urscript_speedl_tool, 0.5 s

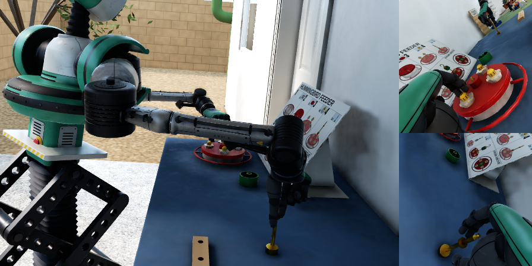R 182 375 743, 0 100 2, 35 -2 93, 32, tips 15 22 124, 23 69 125, 7 69 125, -10 40 66, -22 39 60. L 98 421 1395, 24 86 -45, -41 51 76, 69, tips 15 -6 124, 23 -90 125, 6 -89 125, -10 -40 66, -21 -39 60. Base. Camera 463, 2 27 96, 100 -7 0

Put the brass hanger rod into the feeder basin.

speedl(in_tool([0.001, 0.000, 0.016, -0.01, 0.00, 0.00]), a=5) # right
rq_move(206) # right
set_thumb([0.000, 0.010, 0.000]) # right
set_index([0.000, -0.014, 0.000]) # right
set_middle([0.000, -0.016, 0.000]) # right
set_ring([0.000, 0.000, 0.000]) # right
set_little([0.000, 0.000, 0.000]) # right
speedl(in_tool([0.000, 0.001, 0.001, 0.00, 0.00, 0.00]), a=5) # left
rq_move(117) # left
set_thumb([0.000, -0.010, 0.000]) # left
set_index([0.000, 0.006, 0.000]) # left
set_middle([0.000, 0.002, 0.000]) # left
set_ring([0.000, 0.000, 0.000]) # left
set_little([0.000, -0.001, -0.002]) # left
set_base([0.000, 0.000, 0.000])
